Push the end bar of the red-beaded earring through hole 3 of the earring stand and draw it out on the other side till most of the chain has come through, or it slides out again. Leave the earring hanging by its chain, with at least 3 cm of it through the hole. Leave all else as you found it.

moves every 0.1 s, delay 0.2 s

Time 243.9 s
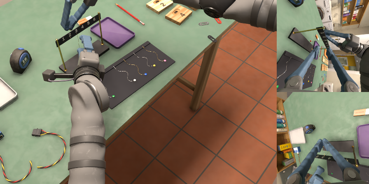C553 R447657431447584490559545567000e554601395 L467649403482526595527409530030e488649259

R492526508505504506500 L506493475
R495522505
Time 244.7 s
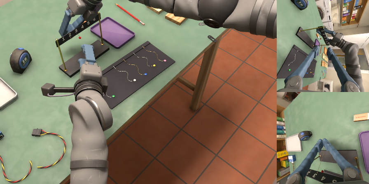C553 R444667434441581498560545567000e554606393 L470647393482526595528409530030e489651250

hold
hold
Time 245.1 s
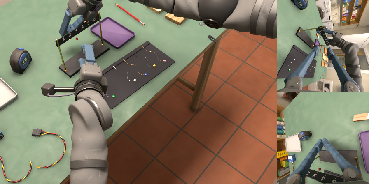C553 R444667434441581498559545567000e554606393 L470647393482526595528409530030e489651250

hold
hold
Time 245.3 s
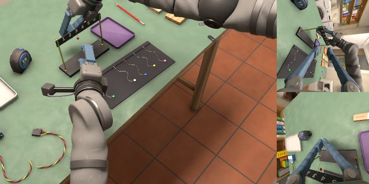C553 R444667434441581498560545567000e554606393 L470647393482526595528409530030e489651250

hold
hold
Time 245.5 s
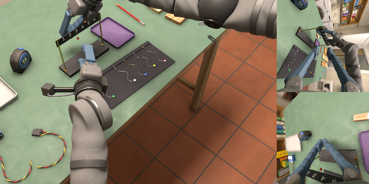C553 R444667434441581498560545567000e554606393 L470647393482526595528409530030e489651250

R500500501500500501510
R500501501500500501506
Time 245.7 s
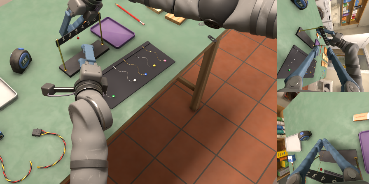C553 R444667434441581498560545567000e554606393 L470647393482526595528409530030e489651250

hold
hold
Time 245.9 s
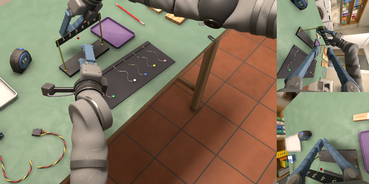C553 R444667434441581499560544567000e554606393 L470647393482526595528409530030e489651250

R499500500
hold
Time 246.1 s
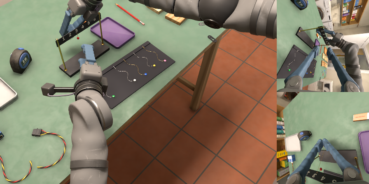C553 R444667434441581499560545567012e554606393 L470647393482526595528409530030e489651250

R499496500500500501504
R500487499
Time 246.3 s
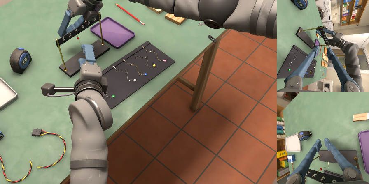C553 R444667434441581499560545567012e555607393 L470647393482526595528409530030e489651250

R502475498500500501509
R504463497
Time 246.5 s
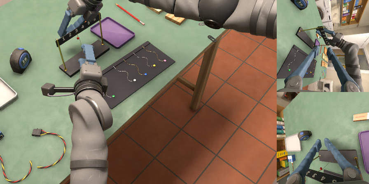C553 R444666434441581499559545567012e555607394 L470647393482526595528409530030e489651250

R506453495500500501507
R509445493
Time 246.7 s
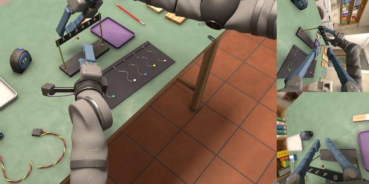C553 R445660433440580499559545567026e557609395 L470647393482526595528409530030e489651250

R515442491
R526445487
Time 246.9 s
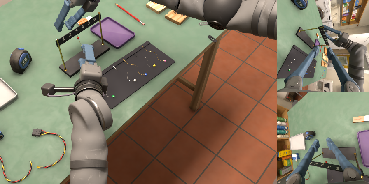C553 R445653433440580499559545567028e559611398 L470647393482526595528409530030e489651250

R536451483
R546458481
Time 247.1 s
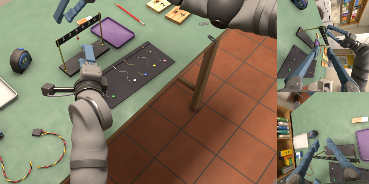C553 R448644431440580499559545567028e562612400 L470647393482526595528409530030e489651250

R549466480499500499503
R544474482
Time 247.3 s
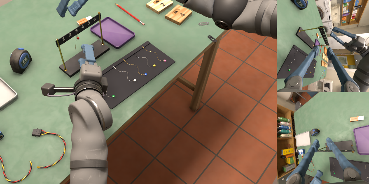C553 R455637428440580499559545567028e567616403 L470647393483526595528409530030e489651250

R534482486499499499500
R521490491
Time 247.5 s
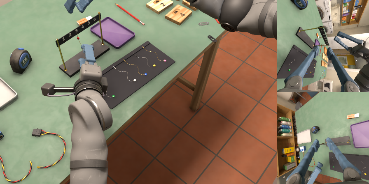C553 R462632425440580500559545566028e572620405 L470647393483526595528409530030e489651250

hold
hold
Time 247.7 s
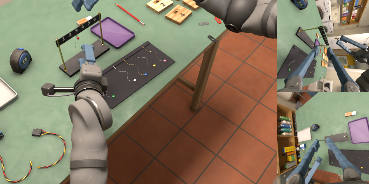C553 R467630423440580499559545567031e575622407 L470647393483526595528409530030e489651250

hold
hold
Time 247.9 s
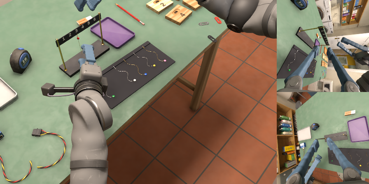C553 R467630423440580499559545567031e576622407 L470647393482526595528409530030e489651250

hold
hold
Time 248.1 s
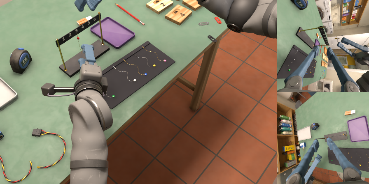C553 R468630423440580499559545567031e576622407 L470647393482526595528409530030e489651250

hold
hold
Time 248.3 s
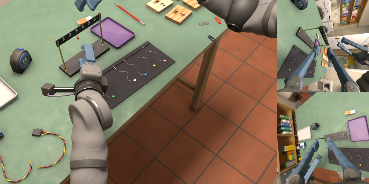C553 R468630423440580498559545567031e576621407 L470647393482526595528409530030e489651250

hold
hold
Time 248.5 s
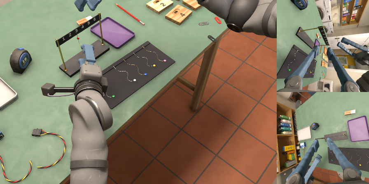C553 R468630423440580498559545567031e576621407 L470647393482526595528409530030e489651250

hold
hold
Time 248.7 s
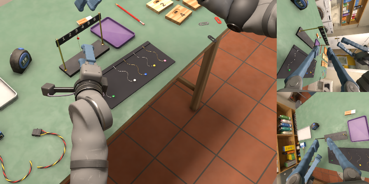C553 R468630423440580498559545567031e576621407 L470647393482526595528409530030e489651250

hold
hold
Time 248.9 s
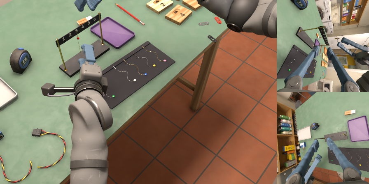C553 R468630423440580498559545567031e576621407 L470647393482526595528409530030e489651250

hold
hold
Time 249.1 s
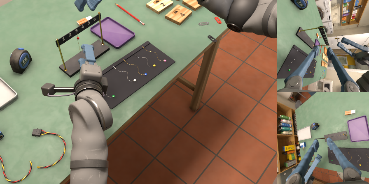C553 R468630423440580498559545567031e576621407 L470647393482526595528409530030e489651250

hold
hold
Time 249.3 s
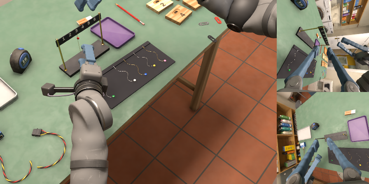C553 R468630423440580498559545567031e576621407 L470647393482526595528409530030e489651250

hold
hold
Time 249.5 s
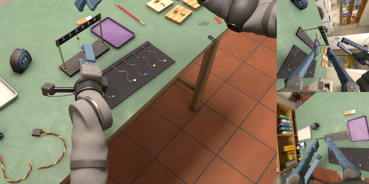C553 R468630423440580498559545567031e576621407 L470647393482526595528409530030e489651250

hold
hold
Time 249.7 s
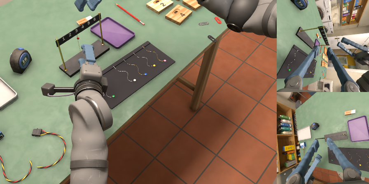C553 R468630423440580498559545567031e576621407 L470647393482526595528409530030e489651250

hold
hold
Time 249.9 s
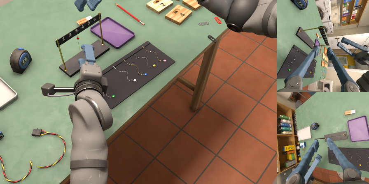C553 R468630423440580498559545567031e576621407 L470647393482526595528409530030e489651250

hold
hold
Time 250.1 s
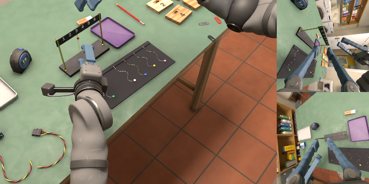C553 R468630423440580498559545567031e576621407 L470647393482526595528409530030e489651250

hold
hold
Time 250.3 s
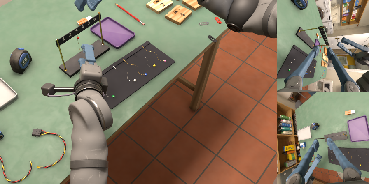C553 R468630423440580498559545567031e576621407 L470647393482526595528409530030e489651250

hold
hold
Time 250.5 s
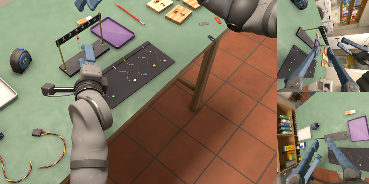C553 R468630423440580498559545567031e576621407 L470647393482526595528409530030e489651250

done
